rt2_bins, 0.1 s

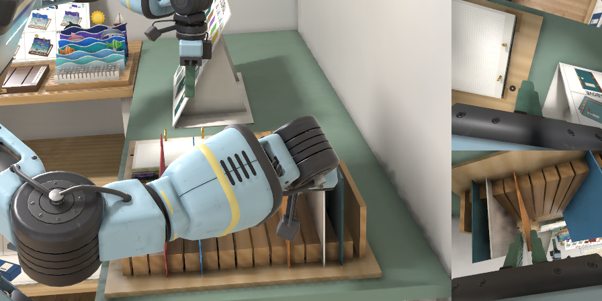R 574 -184 138, 0 79 -61, -100 1 0, 14. L 435 379 119, -9 0 -100, 0 100 0, 0. Base. Camera 446 -1199 628, 4 92 -38, 100 -6 -5

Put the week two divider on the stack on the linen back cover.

0 128 128 128 128 128 128 254 128 128 128 128 128 128 254 128 128 128
